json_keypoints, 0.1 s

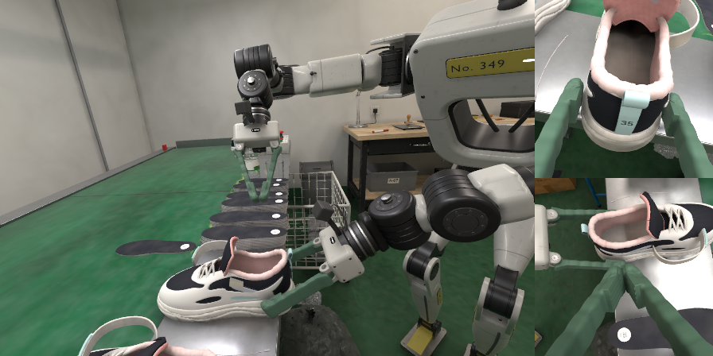R 738 -237 168, 38 42 -82, 74 -67 0, 0. L 789 -148 30, 65 -57 -50, -66 -75 0, 87. Camera 1009 148 363, -58 -75 -32, -77 63 -8
{"right": {"points": [693.0, -287.3, 266.6, 730.9, -229.9, 167.8, 745.8, -243.2, 167.8]}, "left": {"points": [711.3, -79.0, 90.2, 753.6, -188.1, 30.2, 824.8, -107.9, 30.6]}}

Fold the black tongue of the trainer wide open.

{"right": {"points": [693.0, -287.1, 266.4, 730.9, -229.8, 167.6, 745.8, -243.2, 167.5]}, "left": {"points": [692.1, -86.7, 90.3, 737.2, -192.2, 30.2, 802.2, -119.5, 30.5]}}
